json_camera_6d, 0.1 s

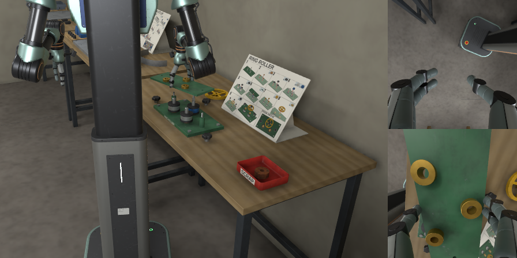R -59 -230 1959, -3 89 45, 69 -31 65, 114, tips 0 -67 146, 12 64 147, -12 64 147. L -607 -224 1853, -3 89 45, 45 41 -79, 55, tips 0 37 145, 12 -35 147, -12 -36 147. Base. Camera 1687, 3 -89 -45
{"right": {"position": [-0.059, -0.230, 1.959], "rotation": [-0.722, -0.327, 0.610, 0.691, -0.308, 0.654], "gripper": 0.114, "thumb": [0.000, -0.067, 0.146], "index": [0.012, 0.064, 0.147], "middle": [-0.012, 0.064, 0.147]}, "left": {"position": [-0.607, -0.224, 1.853], "rotation": [0.893, -0.179, 0.412, 0.449, 0.412, -0.793], "gripper": 0.055, "thumb": [0.000, 0.037, 0.145], "index": [0.012, -0.035, 0.147], "middle": [-0.012, -0.036, 0.147]}, "base": [0.000, 0.000, 0.000]}

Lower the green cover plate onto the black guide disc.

{"right": {"position": [-0.047, -0.215, 1.928], "rotation": [-0.639, -0.358, 0.680, 0.769, -0.268, 0.581], "gripper": 0.099, "thumb": [0.000, -0.037, 0.148], "index": [0.012, 0.041, 0.149], "middle": [-0.012, 0.040, 0.149]}, "left": {"position": [-0.607, -0.224, 1.853], "rotation": [0.893, -0.179, 0.412, 0.449, 0.414, -0.792], "gripper": 0.056, "thumb": [0.000, 0.038, 0.145], "index": [0.012, -0.036, 0.147], "middle": [-0.012, -0.036, 0.147]}, "base": [0.000, 0.000, 0.000]}
